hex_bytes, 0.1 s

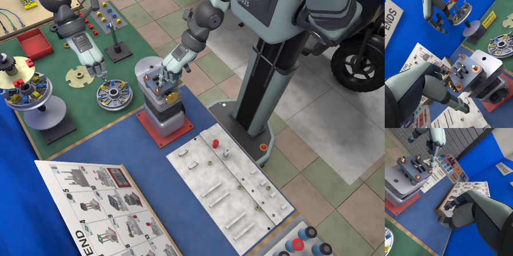R -228 585 491, 0 100 1, 60 0 -80, 11, tips 13 23 105, 13 56 106, 5 37 63, -8 33 56. L -28 612 500, 0 100 -1, 81 0 59, 59, tips 13 11 103, 13 -86 105, 5 -37 62, -8 -34 55. Base. Camera 880, 3 88 48, 100 -4 0

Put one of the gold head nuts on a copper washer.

800800800800800800DEE8008008008008008008008008008008008007F48007918008008005CF7FF7D480080082A7FD800800800800800800800800800
